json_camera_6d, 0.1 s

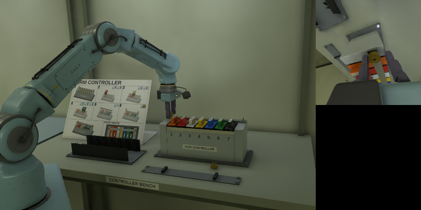R 44 34 1296, 4 97 22, 49 -21 85, 36. Camera 482, -5 -97 -23
{"arm": {"position": [0.044, 0.034, 1.296], "rotation": [-0.871, -0.074, 0.486, 0.490, -0.210, 0.846], "gripper": 0.036}}

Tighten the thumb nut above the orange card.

{"arm": {"position": [0.045, 0.034, 1.296], "rotation": [-0.871, -0.074, 0.486, 0.490, -0.212, 0.846], "gripper": 0.000}}
